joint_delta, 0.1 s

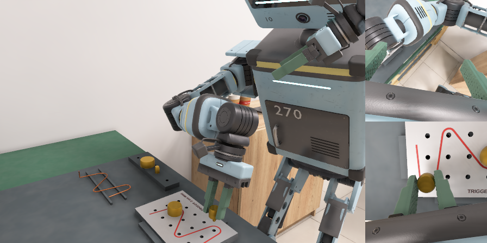R joints 98 9 -72 89 -129 97 69, 561 11 888, 34 1 -94, 3 -100 0, 25. L joints 106 29 -32 131 -86 89 29, 369 42 1188, 23 -76 -61, -94 -34 7, 110. Torso joints 394. Camera 998 354 1278, -67 -68 -31, -71 70 0

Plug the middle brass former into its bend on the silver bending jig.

R485500489494486480500475 L500500501500500500500500
